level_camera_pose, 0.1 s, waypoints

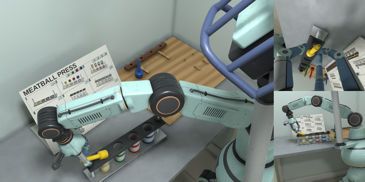R -196 981 615, 25 95 16, -55 1 83, 27, tips 0 -41 146, 10 6 146, -10 6 147. Base. Camera 1128, 0 73 69, 100 0 0
R451745404525595516445501583027t500500500i500500500m500500500 B500500500

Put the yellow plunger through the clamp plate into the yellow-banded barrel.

R451747403524596515445501584027i501500500
